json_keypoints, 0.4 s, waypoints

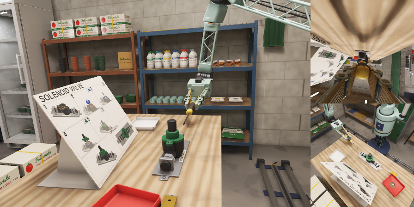R 644 -105 95, 9 97 -23, -100 10 1, 30. Camera 520 949 362, 27 -93 -23, -96 -27 -6
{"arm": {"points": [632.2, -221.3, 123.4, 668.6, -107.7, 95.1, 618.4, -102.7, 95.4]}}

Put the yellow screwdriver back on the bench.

{"arm": {"points": [629.9, -240.2, 49.4, 652.8, -122.4, 39.8, 632.2, -120.2, 39.9]}}
